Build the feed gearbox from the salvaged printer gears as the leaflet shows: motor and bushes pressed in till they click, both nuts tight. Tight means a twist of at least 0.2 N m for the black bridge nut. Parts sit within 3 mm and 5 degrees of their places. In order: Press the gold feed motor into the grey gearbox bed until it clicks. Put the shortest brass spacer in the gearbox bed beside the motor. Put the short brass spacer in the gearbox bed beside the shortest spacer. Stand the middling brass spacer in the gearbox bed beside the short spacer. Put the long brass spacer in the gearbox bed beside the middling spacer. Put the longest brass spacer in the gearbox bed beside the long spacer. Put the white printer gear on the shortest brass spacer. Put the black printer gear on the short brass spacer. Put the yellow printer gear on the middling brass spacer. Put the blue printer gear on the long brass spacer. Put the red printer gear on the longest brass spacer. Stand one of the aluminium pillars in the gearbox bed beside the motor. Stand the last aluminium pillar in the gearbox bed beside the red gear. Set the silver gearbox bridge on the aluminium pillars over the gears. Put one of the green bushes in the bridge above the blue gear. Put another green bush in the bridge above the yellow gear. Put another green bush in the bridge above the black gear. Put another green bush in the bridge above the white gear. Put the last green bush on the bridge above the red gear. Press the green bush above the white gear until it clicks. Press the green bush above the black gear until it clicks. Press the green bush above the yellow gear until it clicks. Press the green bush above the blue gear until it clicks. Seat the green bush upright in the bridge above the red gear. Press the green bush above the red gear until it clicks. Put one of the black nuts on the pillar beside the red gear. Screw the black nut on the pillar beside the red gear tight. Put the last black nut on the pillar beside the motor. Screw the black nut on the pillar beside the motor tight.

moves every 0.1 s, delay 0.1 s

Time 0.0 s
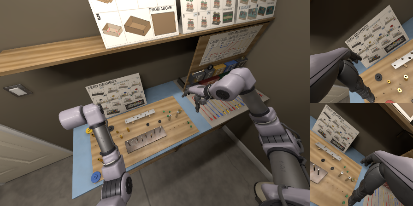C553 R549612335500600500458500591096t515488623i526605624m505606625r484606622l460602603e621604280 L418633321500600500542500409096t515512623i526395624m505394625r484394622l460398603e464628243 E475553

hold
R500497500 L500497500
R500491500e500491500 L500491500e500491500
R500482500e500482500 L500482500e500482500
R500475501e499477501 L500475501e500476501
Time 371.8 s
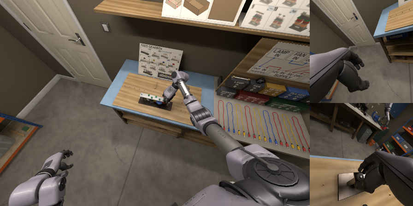C562 R529686357500600500420500440031t515524625i522569626m505570625r489540566l473538559e560628297 L380665249500600500549500413044t515482624i523424626m505424625r487424622l466423609e422637155 E471562

R500500500500502500500t500506500i499494500m500495500
R500500500500501500500i499494500m500492500
R500500500500499500500t500505500i499493500m500495500
Rt500500499m500495500
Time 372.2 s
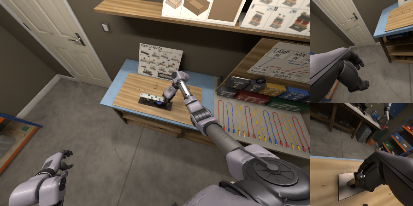C562 R530686357500600500419500441021t515528625i522564626m505564625r489540566l473538559e560629296 L380665249500600500549500413044t515482624i523424626m505424625r487424622l466423609e422637155 E471562

R500500500500503500500t501505499i500497499m500498499
R500501501500521500500t501514496i500494498m500495498r500500498l500500498
R500501501500540500500t502523493i499491496m500492496r500500497
R500500500500550500500t502524492i499489496m500490496l500500497
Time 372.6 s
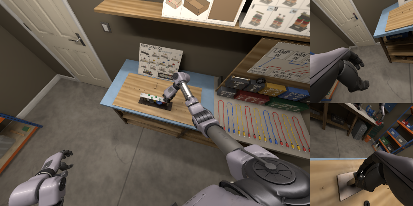C562 R530686357500600500410501457018t515530624i522562626m505563625r489540565l473538558e563631295 L380665249500600500548500413044t515482624i523424626m505424625r487424622l466423609e422637155 E471562

R499500500500552501500i499488495m500489495r500500497
R499500501500552501500i499488496r500500497l500500498
R499500501500552501500l500500498
R500500501501552500500r500500497l500500498
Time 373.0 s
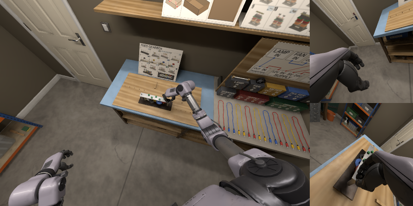C562 R529686357500600499404500528017t514530624i522561625m505563625r489540561l473538556e576641279 L380665249500600500548500413044t515482624i523424626m505424625r487424622l466423609e422637155 E471562

R500500501501553500500
R500500501500552500500r500501497l500501498
R500500502500552500500
R500500502500553499500
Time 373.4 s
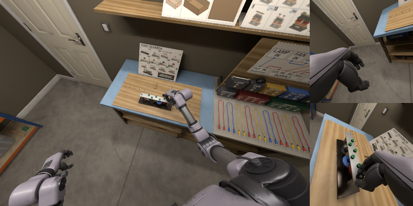C562 R529689359499600499448500586017t514530624i522561625m505563625r488541558l473538553e572651266 L380668250500600500549500413044t515482624i523424626m505424625r487424622l466423609e423640155 E471562

R501500501500551499500r500501498l500501498
R501499501500547498500
R501500501500541498500
R501500501500537499500t504522492r500501499l500501499
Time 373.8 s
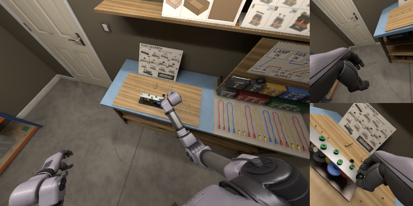C562 R529686358499600499516501599017t514530624i522561625m505563625r488542556l472539551e555650258 L380665249499600500549500413044t515482624i523424626m505424625r487424622l466423609e422637155 E471562

R502499501500536499500
R502499501500536499500
R502499500500534499500
R502499500500523499500
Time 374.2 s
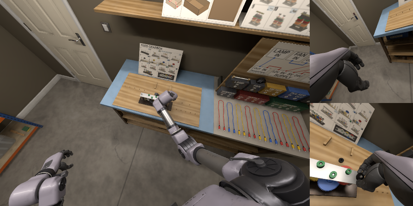C562 R529686358499600500562500579017t512530624i522561625m505563625r488543555l472540551e544648262 L380665249499600500549500413044t515482624i523424626m505424625r487424622l466423609e422637155 E471562

Rt507523492
hold
hold
R502500499499517500500t509523492
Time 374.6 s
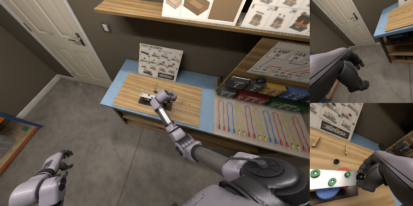C562 R529686358500600500572500569017t511530624i522561625m505563625r488543555l472540551e540646265 L380665249500600500549500413044t515482624i523424626m505424625r487424622l466423609e422637155 E471562

R502500499499532500500
R501499500500526500500
Rt509524492i499488496m500492497
R500499501500502500500
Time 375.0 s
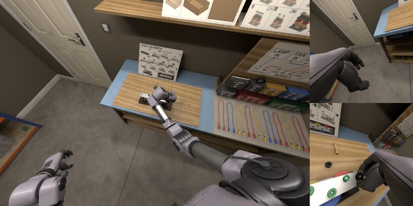C562 R529686358500600500590500544016t511530624i522562625m505561624r488543555l472540551e537642270 L380665249500600500549500413044t515482624i523424626m505424625r487424622l466423609e422637155 E471562

hold
Rt508518495i499491497m500494498
R500500502500499500500t503506499i500497499m500498499
Rt500499500i500501500m500500499
R500500501500499500500m500501500
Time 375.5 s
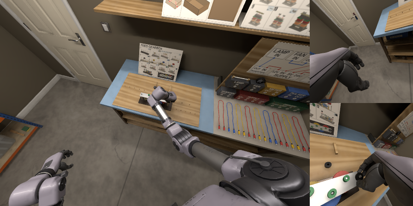C562 R530686358500600500590500544017t511529624i522562625m505561624r488543555l472540551e536642270 L380665249500600500549500413044t515482624i523424626m505424625r487424622l466423609e422637155 E471562

Rt501500500i500501500m500501500
Rt501500500i500501500m500501500
Rt501498500i500503500m500503500
Rt502496500i501506500m500506501r500499503l500499502
Rt504496500r500498506l500499504
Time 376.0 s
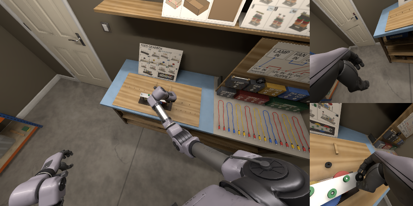C562 R530686358500600500589500545022t510527624i522564625m505563624r488543555l472540551e536642270 L380665249500600500549500413044t515482624i523424626m505424625r487424622l466423609e422637155 E471562

Rt504498500r500497507l500499505
Rt503504500i500497500m500498500r500499508l500498507
R500500500500501501500t501507500i499495500m500495500
Ri499495500
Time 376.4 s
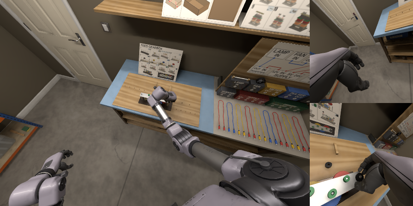C562 R530686358500600500589500545029t515524624i522568625m505568625r489540563l473538556e536642270 L380665249500600500549500413044t515482624i523424626m505424625r487424622l466423609e422637155 E471562

R500500501500500500500t500501500i499494500m500495500r500500501
Ri499494500m500495500
R500501500500499500500i499494500m500495500
R500501500500500500500t501508498i500497499m500498499
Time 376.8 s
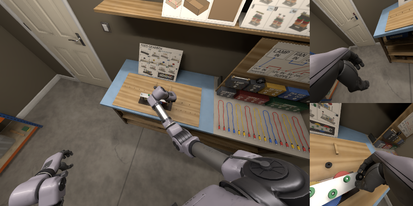C562 R529686358500600500590500544021t514526625i522562626m505562625r489540566l473537559e536642271 L380665249500600500549500413044t515482624i523424626m505424625r487424622l466423609e422637155 E471562

R499501499500506500500t502523493i499491496m500493496r500500498l500501498
R499501499500513500500t504535486i499485493m500487492r500500497l500500497
R500500499500517500500t504537484i499482492m500484491
R501500500499518500500t505535485m500483492r500500497l500500498
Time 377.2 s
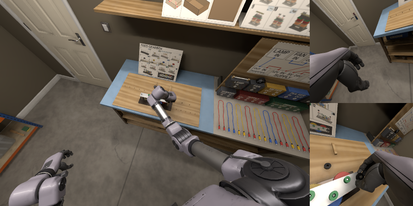C562 R529686358500600501593500537017t514529624i522560625m505562625r489540564l473538558e535641272 L380665249500600500549500413044t515482624i523424626m505424625r487424622l466423609e422637155 E471562

R501500499499517500500m500482491r500500497l500500498
R501500498499517500500l500500498
R501500498499517500500t508535485i499484494r500500497l500500498
R500500498499517500500
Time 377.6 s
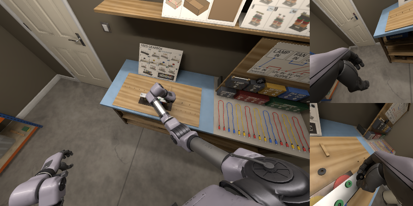C562 R529686359500600500599500514016t511530624i521559624m505562625r489540561l473538555e533636278 L380665249500600500549500413044t515482624i523424626m505424625r487424622l466423609e422637155 E471562

R500500497500511500500t511535484i499485494r500501497l500501498
hold
R500500497
Rm500481491r500501498l500501499
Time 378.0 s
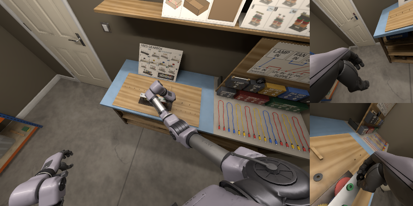C562 R530686359500600501600500498015t511530624i521558625m505562625r488541558l473538553e532634282 L380665249500600500549500413044t515482624i523424626m505424625r487424622l466423609e422637154 E471562

Rt508527490i499489496m500485494r500501499
R500500497499500500500t503510498i500496499m500495498
R500500497499499500500t499500500i500501500m500500499r500499501l500499501
Rt500499500m500500499
Rm500501500
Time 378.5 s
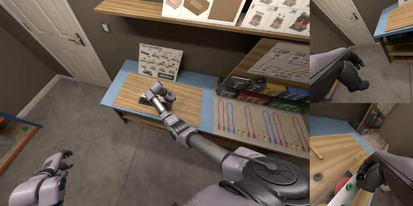C562 R530686358500600500600500500019t511528624i522560625m505564625r488541557l473539552e532634282 L380665249500600500549500413044t515482624i523424626m505424625r487424622l466423609e422637155 E471562

R500500499t500500499i500500499m500501500
R500499499t500498499i500502499m500503500
Rt501495500i501507500m500506500r500500503l500500502
Rt503496500i501508500m500504500r500499505l500500504
Rt503499501r500499506l500499505
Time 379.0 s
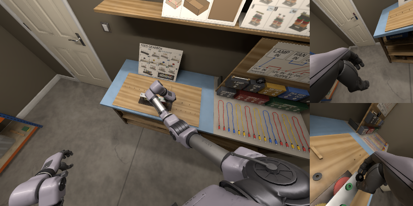C562 R530686358500600500600500499025t511525623i522564625m505567625r488541558l473538553e532634282 L380665249500600500549500413044t515482624i523424626m505424625r487424622l466423609e422637155 E471562

Ri500502500r500499505
Rt501499500i500502500m500503500r500500504l500500503
Rt501495500i500505500m500506500
R500501500t501491500i501509500m500509500
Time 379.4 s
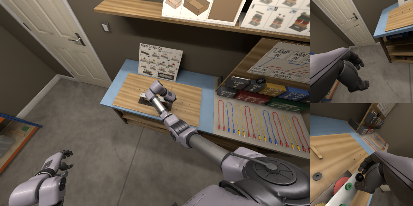C562 R530686358500600500600500499031t514524624i523570625m505570625r489540565l473537558e532634282 L380665249500600500549500413044t515482624i523424626m505424625r487424622l466423609e422637155 E471562

Rt500490500i501510500m500510500
R500499500
R500498500t500496500
R500495500m500501500
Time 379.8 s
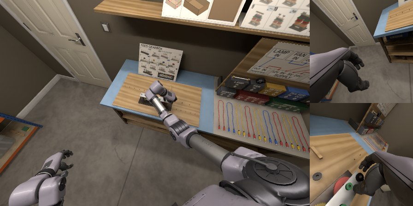C562 R530686358500600500600500499051t515514624i524580625m505581625r489540566l473538559e532634282 L380665249500600500549500413044t515482624i523424626m505424625r487424622l466423609e422637155 E471562

R500487500500499500500
R501479500500496500500
R506479499500487500500
R512484498500476500500
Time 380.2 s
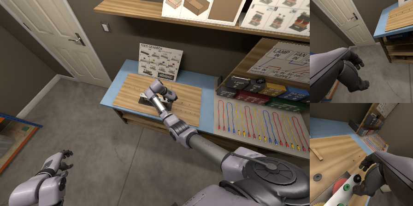C562 R530681358500600500600500502054t515512624i524581625m505582625r489540566l473538559e532634281 L380665249500600500549500413044t515482624i523424626m505424625r487424622l466423609e422637155 E471562

R517491498500467500500
R519497498500463500500
R519501498501462499500
R518504498501461500500
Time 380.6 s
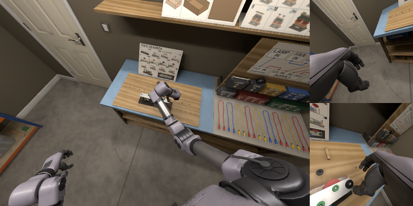C562 R536676357499600500591501542054t515512624i524581625m505582625r489540566l473538559e540643271 L380665249500600500548500413044t515482624i523424626m505424625r487424622l466423609e422637155 E471562

R518507498500462500500
R519508498500461500500
R518509498500462500500
R519509498501462501500
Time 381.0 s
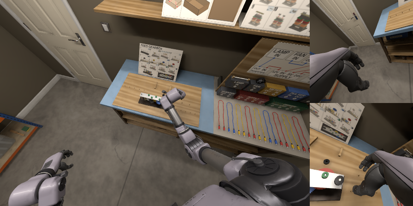C562 R543679357500600500555500583054t515512624i524581625m505582625r489540566l473538559e556650261 L380665249500600500548500413044t515482624i523424626m505424625r487424622l466423609e422637155 E471562

R518509498500463501500
R518509498500462501500
R518508498500462501500
R519509498500462501500
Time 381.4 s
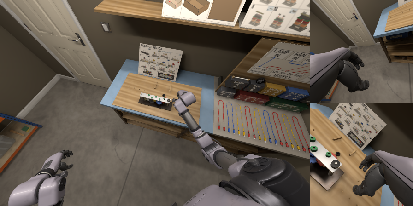C562 R550682356501600500503500600054t515512624i524581625m505582625r489540566l473538559e579649257 L380665249500600500548500413044t515482624i523424626m505424625r487424622l466423609e422637155 E471562

R519509498500463501500
R520509499500462501500
R520509498499462501500
R519509499499462501500
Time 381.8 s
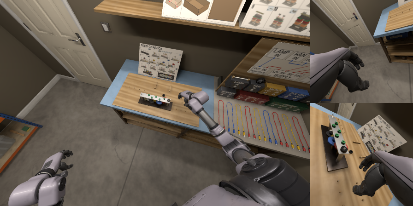C562 R558686355501600501451500587054t515512624i524581625m505582625r489540566l473538559e603640259 L380665249500600500548500413044t515482624i523424626m505424625r487424622l466423609e422637155 E471562

R519509499499462501500
R520508499499462501500
R520508499499462501500
R519508499499463501500
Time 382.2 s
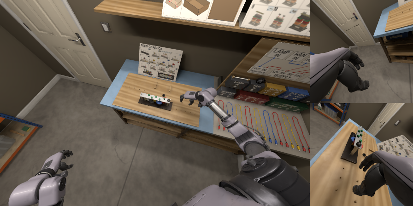C562 R566690354501600500412501548054t515512624i524581625m505582625r489540566l473538559e613629268 L380665249500600500548500413044t515482624i523424626m505424625r487424622l466423609e422637155 E471562

R518508499499462500500
R517508499499463500500
R514507499499469500500
R510505498499478500500
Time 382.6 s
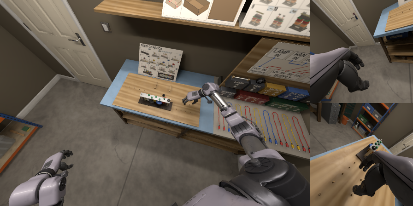C562 R573693353500600501400500496054t515512624i524581625m505582625r489540566l473538559e607627279 L380665249500600500549500413044t515482624i523424626m505424625r487424622l466423609e422637155 E471562

R506502498499488500500
hold
hold
hold
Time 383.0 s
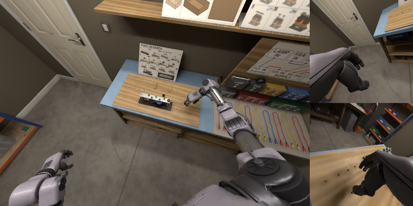C562 R576694353499600501403500476054t515512624i524581625m505582625r489540566l473538559e602627284 L380665249500600500549500413044t515482624i523424626m505424625r487424622l466423609e422637155 E471562

B504500505
B513499518
B525497536
B536496552
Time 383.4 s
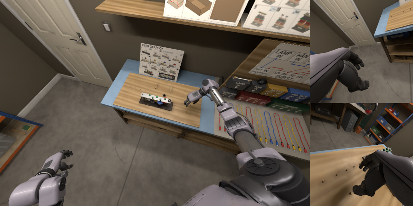C562 R572696352500600500403500475054t515512624i524581625m505582625r489540566l473538559e599629284 L377667246500600500549500413044t515482624i523424626m505424625r487424622l466423609e420639152 E471562

R499500502 B542496562
B542496562
B537497555
B529497543
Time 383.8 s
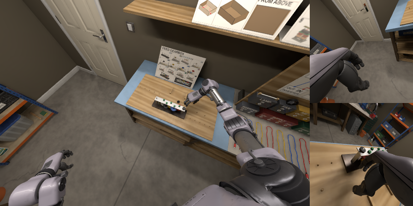C562 R572697355500600500404500473054t515512624i524581625m505582625r489540566l473538559e600629287 L379668246500600500551500414044t515482624i523424626m505424625r487424622l466423609e424639152 E471562

B516498524
hold
hold
hold
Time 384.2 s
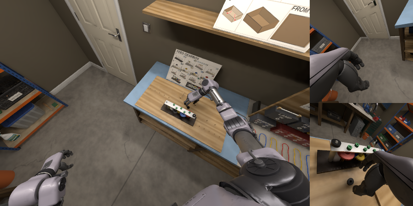C562 R576695354500600500403500475054t515512624i524581625m505582625r489540566l473538559e602628285 L381666248500600500549500413044t515482624i523424626m505424625r487424622l466423609e424637154 E471562

hold
hold
R500514500t500503500i500498500m500498500
R499526500t500506500i500495500m500495500
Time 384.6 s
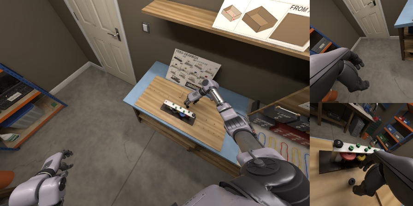C562 R576695354500600500403500475054t515512624i524581625m505582625r489540566l473538559e602628286 L381666248500600500549500413044t515482624i523424626m505424625r487424622l466423609e424638154 E471562

R498531500
R499526501t500505500i500495500m500495500
R500519501t500504500i500496500m500495500
R499514500i500496500m500495500
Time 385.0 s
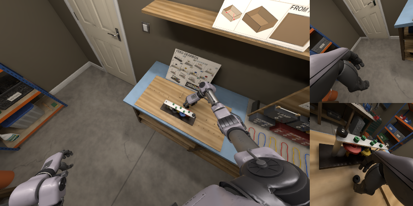C562 R575706354499600500403499475043t515518624i523576625m505577625r489540566l473538559e594629289 L381666248500600500549500413044t515482624i523424626m505424625r487424622l466423609e424638154 E471562

R500509500t500503500i500496500m500495500
R500505500t500504500i500496500m500495500
R500503500t500504500i500496500m500495500
Rt500504500i500496500m500495500
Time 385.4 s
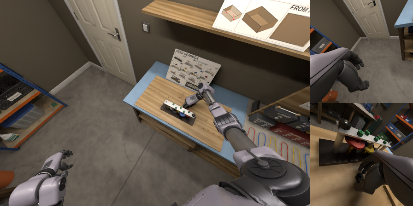C562 R575710354500600500403500475034t515522624i523571625m505570625r489540566l473538559e591630291 L381666248500600500549500413044t515482624i523424626m505424625r487424622l466423609e424638154 E471562

Rt500504500i500496500m500495500
Rt500504500i500497500m500495500
Rt500504500i500496500m500495500
Rt500504500m500495500
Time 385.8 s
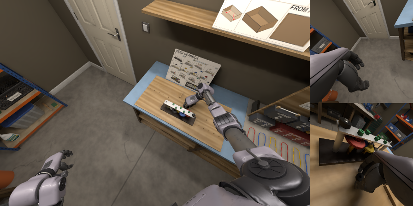C562 R575710354500600500403500475024t515526624i522567625m505564625r489540566l473538559e590630291 L381666248500600500549500413044t515482624i523424626m505424625r487424622l466423609e424638154 E471562

Rt500499500i500496501m500499500
Rt500499500i500496501
Ri500495500m500500499
R501500500i499493500
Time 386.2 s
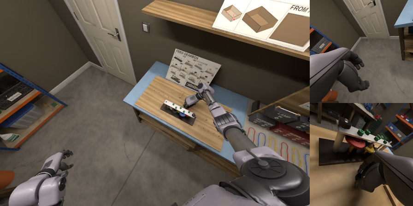C562 R575710354500600500403500475021t515526625i522563626m505563626r489540566l473538559e590630291 L381666248500600500549500413044t515482624i523424626m505424625r487424622l466423609e424638154 E471562

Rt500506499i500497499m500497499
R501500500t501511498i500497499m500495499r500500498l500500498
Rt501510498i500500499m500496499r500500497
Rt501509498i500498499l500500497
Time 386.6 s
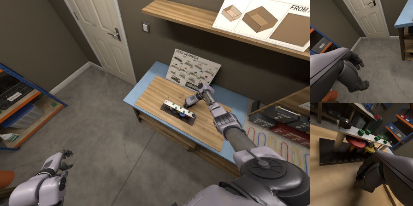C562 R575710354500600500403500475018t515527625i522559626m505562625r489540565l473538559e590629291 L381666248500600500549500413044t515482624i523424626m505424625r487424622l466423609e424637154 E471562

R499493500t501512497i500495498m500493497r500500497
R499480500500499500500r500500497l500500498
R494467499500497500500t500512497i500494498m500492497l500500498
R484457499500495500500t500513496m500492497r500500497l500500498
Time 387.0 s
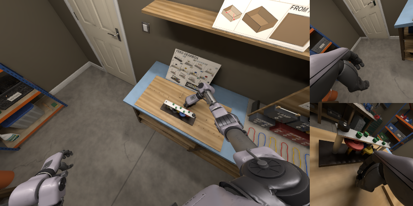C562 R575707354500600500403500475017t516529624i522559625m505562625r489540561l473538556e593630289 L381666248500600500549500413044t515482624i523424626m505424625r487424622l466423609e424638154 E471562

R473454500500493500500t500515496i500494498m500491497l500500498
R467456500499491501500t501517495i499493498m500490496r500501497l500501498
R460459500499488501500t501517495l500501498
R456465500499487500500l500501498
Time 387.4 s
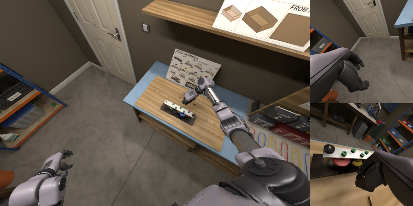C562 R566689354500600501406500466016t515529624i521559625m505562626r489540558l473538554e598629287 L381666248500600500549500413044t515482624i523424626m505424625r487424622l466423609e424637154 E471562

R451473501500486500500r500501499
R448484500500485500500
R445493500499484500500r500501499l500501499
R445501500499484500500
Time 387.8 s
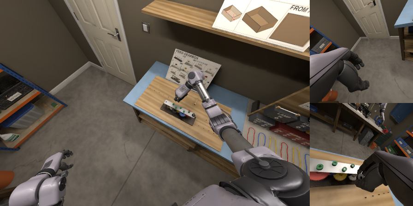C562 R546677354500600501415500447016t515529624i521559625m505562626r488542557l473539552e583632291 L381666248500600500549500413044t515482624i523424626m505424625r487424622l466423609e424638154 E471562

R451506500500486500500
R462510499500489500500
R476509500500493500500
hold
